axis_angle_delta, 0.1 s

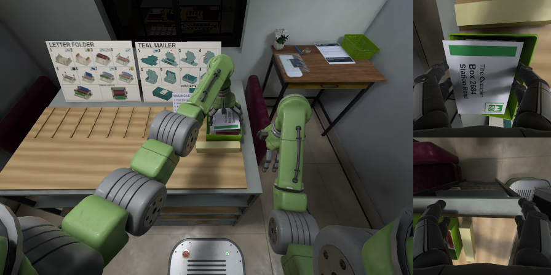R 460 -234 107, 8 0 -100, -100 -1 -8, 126, tips 18 -74 146, 18 74 146, -18 74 146, -18 -74 146. L 629 -87 101, -6 -16 -99, 4 99 -16, 115, tips 18 66 147, 18 -65 147, -18 -65 147, -18 65 146. Base. Head 0 55. Camera 106 -1 709, 57 0 -82, 0 -100 0

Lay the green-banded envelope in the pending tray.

right position: 0.0 0.0 0.1; thumb: 0.0 -0.1 0.0; index: 0.0 0.0 0.0; middle: 0.0 0.0 0.0; ring: 0.0 0.0 0.0
left position: 0.1 -0.1 -1.4; rotation: -0.25 -0.96 -0.10 0.1; gripper: 10.0; thumb: 0.0 -1.2 0.2; index: 0.0 2.5 0.3; middle: 0.0 2.4 0.3; ring: 0.0 -2.7 0.3
base: 0.0 0.0 0.0
